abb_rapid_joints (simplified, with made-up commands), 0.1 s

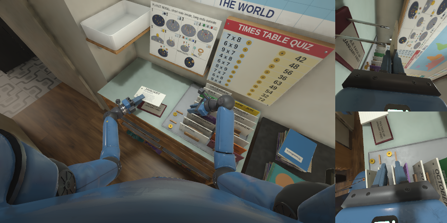R joints 1 9 105 36 -93 125, 542 -95 144, 29 58 -76, 88 -47 -1, 24. L joints 22 10 70 -85 68 -11, 611 208 130, 70 -72 1, 0 0 100, 8. Torso joints 710. Base. Camera 99 6 821, 52 4 -85, 8 -100 0
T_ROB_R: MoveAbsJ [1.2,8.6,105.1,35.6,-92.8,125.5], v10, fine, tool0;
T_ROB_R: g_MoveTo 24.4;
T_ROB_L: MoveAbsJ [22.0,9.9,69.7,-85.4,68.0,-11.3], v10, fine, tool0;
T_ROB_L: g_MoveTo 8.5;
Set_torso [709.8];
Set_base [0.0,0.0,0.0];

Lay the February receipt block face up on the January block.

T_ROB_R: MoveAbsJ [1.1,8.2,104.8,35.3,-92.0,124.5], v60, fine, tool0;
T_ROB_L: MoveAbsJ [21.9,10.1,68.9,-85.2,68.1,-11.9], v40, fine, tool0;
T_ROB_L: g_MoveTo 0.1;
Set_base [0.2,0.0,0.0];
